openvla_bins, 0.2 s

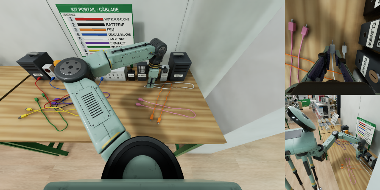R 51 -71 646, -9 63 77, 0 -77 63, 14. Base. Head 0 50. Camera 505, 0 -64 -77

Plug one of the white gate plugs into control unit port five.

97 123 123 128 152 157 0 128 128 128 128 128
